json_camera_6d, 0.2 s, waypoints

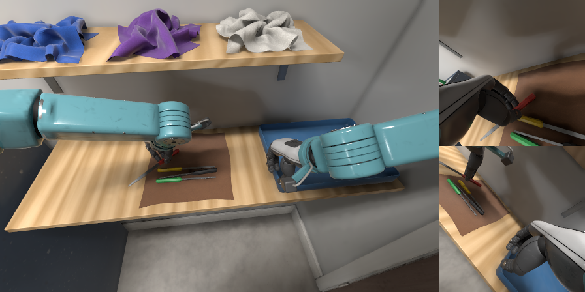R 143 68 492, 0 68 74, -28 -71 65, 22, tips 15 28 124, 21 65 126, 4 66 125. L -158 33 568, -1 68 74, 77 48 -43, 7, tips 15 -35 124, 21 -57 125, 4 -58 125. Base. Camera 491, 0 -67 -74
{"right": {"position": [0.143, 0.068, 0.492], "rotation": [-0.960, 0.209, -0.188, -0.281, -0.707, 0.649], "gripper": 0.022, "thumb": [0.015, 0.028, 0.124], "index": [0.021, 0.065, 0.126], "middle": [0.004, 0.066, 0.125]}, "left": {"position": [-0.158, 0.033, 0.568], "rotation": [0.642, -0.562, 0.521, 0.766, 0.477, -0.431], "gripper": 0.007, "thumb": [0.015, -0.035, 0.124], "index": [0.021, -0.057, 0.125], "middle": [0.004, -0.058, 0.125]}, "base": [0.000, 0.000, 0.000]}

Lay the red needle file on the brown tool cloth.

{"right": {"position": [0.143, 0.069, 0.492], "rotation": [-0.960, 0.209, -0.188, -0.281, -0.708, 0.649], "gripper": 0.022, "thumb": [0.015, 0.028, 0.124], "index": [0.021, 0.065, 0.125], "middle": [0.004, 0.066, 0.125]}, "left": {"position": [-0.140, 0.031, 0.570], "rotation": [0.749, -0.490, 0.447, 0.663, 0.551, -0.507], "gripper": 0.000, "thumb": [0.017, -0.051, 0.118], "index": [0.020, -0.047, 0.121], "middle": [0.004, -0.053, 0.123]}, "base": [0.000, 0.000, 0.000]}
